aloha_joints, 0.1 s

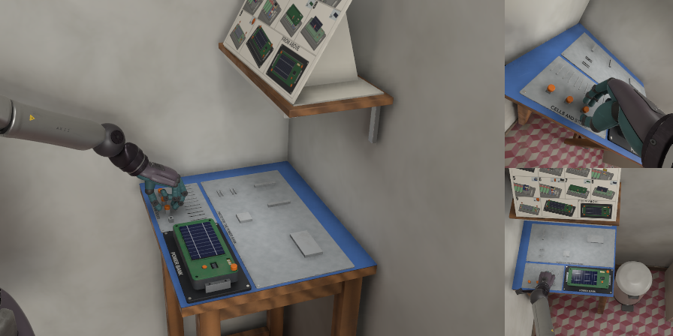R joints -70 33 -56 101 1 28 44, 557 179 23, 4 -1 -100, 95 -31 5, 23, tips 15 28 124, 24 66 126, 7 66 126, -10 40 66, -22 39 60. Torso joints 485. Base. Camera -9 -928 771, 53 71 -47, 80 -60 0
[-1.225, 0.583, -0.975, 1.769, 0.018, 0.484, 0.766, 0.24, 0.015, 0.028, 0.124, 0.024, 0.066, 0.126, 0.007, 0.066, 0.126, -0.010, 0.040, 0.066, -0.022, 0.039, 0.060, 0.485, 0.000, 0.000, 0.000]

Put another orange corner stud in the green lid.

[-1.225, 0.583, -0.975, 1.769, 0.018, 0.484, 0.766, 0.14, 0.015, 0.033, 0.124, 0.024, 0.060, 0.126, 0.007, 0.060, 0.126, -0.010, 0.040, 0.066, -0.021, 0.039, 0.059, 0.485, 0.000, 0.000, 0.000]
